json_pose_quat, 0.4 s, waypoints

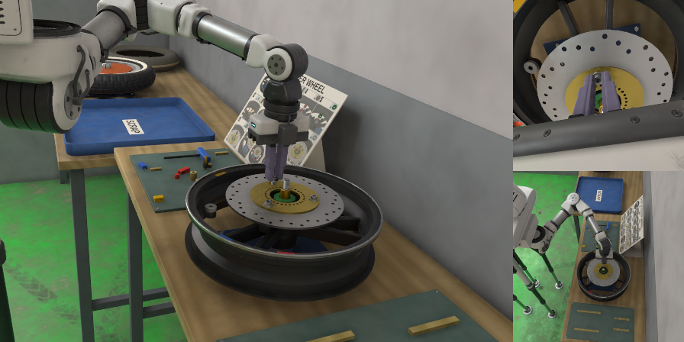R 660 7 145, 0 0 -100, 100 5 0, 11. Base. Camera 249 -801 541, 38 83 -40, 92 -38 8
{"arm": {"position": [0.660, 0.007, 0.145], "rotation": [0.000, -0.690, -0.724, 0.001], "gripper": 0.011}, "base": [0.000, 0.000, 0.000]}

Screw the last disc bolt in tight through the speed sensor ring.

{"arm": {"position": [0.660, 0.007, 0.141], "rotation": [0.001, -0.759, -0.651, 0.000], "gripper": 0.000}}
